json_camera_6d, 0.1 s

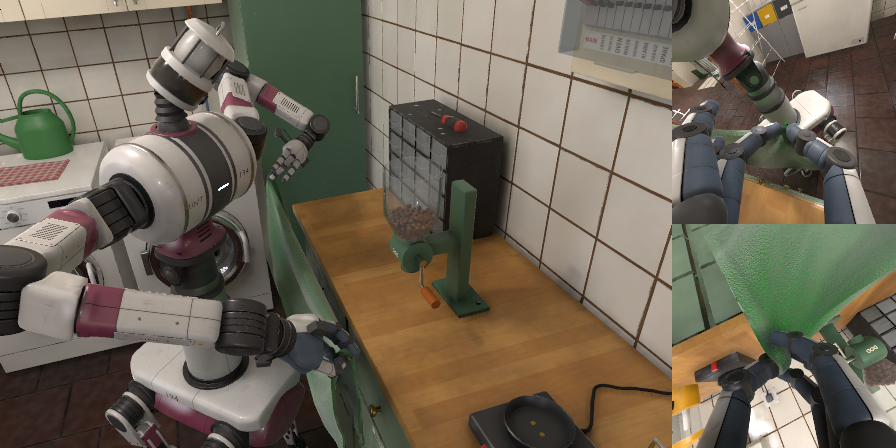R 13 232 890, 65 34 68, -23 -77 60, 0, tips 0 -4 145, 23 -6 143, 0 13 149, -23 -6 143. L -202 -149 1573, -61 72 -33, -43 5 90, 2, tips 0 11 144, 23 -78 145, 0 -9 146, -23 -78 145. Camera 1640, -6 -87 -49
{"right": {"position": [0.013, 0.232, 0.890], "rotation": [-0.726, 0.545, 0.419, -0.226, -0.765, 0.603], "gripper": 0.000, "thumb": [0.000, -0.004, 0.145], "index": [0.023, -0.006, 0.143], "middle": [0.000, 0.013, 0.149], "ring": [-0.023, -0.006, 0.143]}, "left": {"position": [-0.202, -0.149, 1.573], "rotation": [-0.667, -0.692, -0.277, -0.429, 0.053, 0.902], "gripper": 0.002, "thumb": [0.000, 0.011, 0.144], "index": [0.023, -0.078, 0.145], "middle": [0.000, -0.009, 0.146], "ring": [-0.023, -0.078, 0.145]}}

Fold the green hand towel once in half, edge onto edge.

{"right": {"position": [0.014, 0.251, 0.901], "rotation": [-0.726, 0.545, 0.418, -0.227, -0.765, 0.603], "gripper": 0.000, "thumb": [0.000, 0.010, 0.138], "index": [0.023, -0.006, 0.143], "middle": [0.000, -0.002, 0.143], "ring": [-0.023, -0.005, 0.144]}, "left": {"position": [-0.201, -0.130, 1.584], "rotation": [-0.667, -0.692, -0.277, -0.429, 0.052, 0.902], "gripper": 0.000, "thumb": [0.000, 0.006, 0.142], "index": [0.023, -0.077, 0.145], "middle": [0.000, 0.000, 0.142], "ring": [-0.023, -0.079, 0.145]}}
